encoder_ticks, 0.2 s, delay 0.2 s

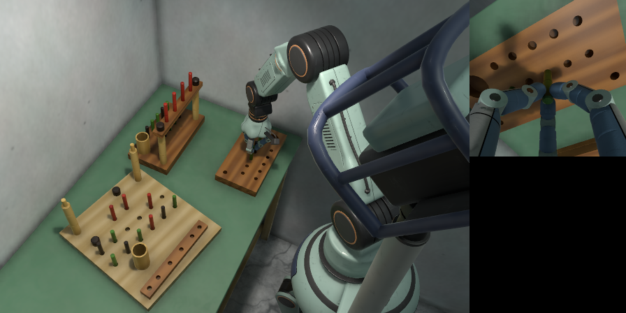R joints 38 37 110 6 29 -75, 359 -290 95, -1 0 -100, 84 54 -1, 6, tips 0 -11 145, 9 5 145, -10 6 145. Torso joints 308. Camera 98 601 1207, 21 -58 -78, -90 -42 7
2477,2471,3303,2119,2375,1189,6,0,-11,145,9,5,145,-10,6,145,308

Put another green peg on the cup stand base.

2476,2485,3302,2122,2362,1187,0,0,3,138,-8,-4,134,8,-5,134,308
